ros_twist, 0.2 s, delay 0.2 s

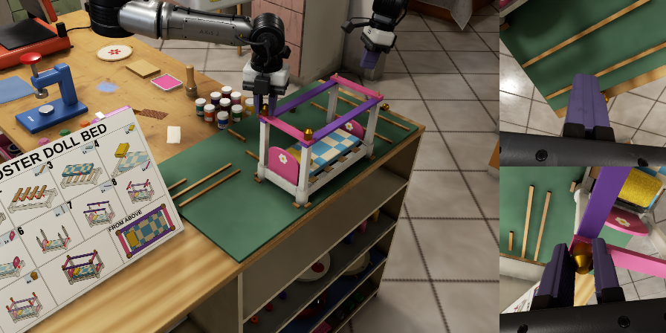R 547 -250 227, 0 0 -100, 78 62 0, 20. L 500 147 200, -4 -22 -97, -86 50 -8, 0. Base. Camera 1293 -849 817, -63 46 -63, 59 81 1

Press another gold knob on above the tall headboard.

right_twist: {linear: {x: 0.000, y: 0.000, z: 0.000}, angular: {x: -0.01, y: 0.01, z: 0.00}}
right_gripper: {position: 0.034}
left_twist: {linear: {x: 0.000, y: 0.000, z: 0.000}, angular: {x: 0.00, y: 0.00, z: 0.00}}
left_gripper: {position: 0.000}
cmd_vel: {linear: {x: 0.000, y: 0.000}, angular: {z: 0.00}}
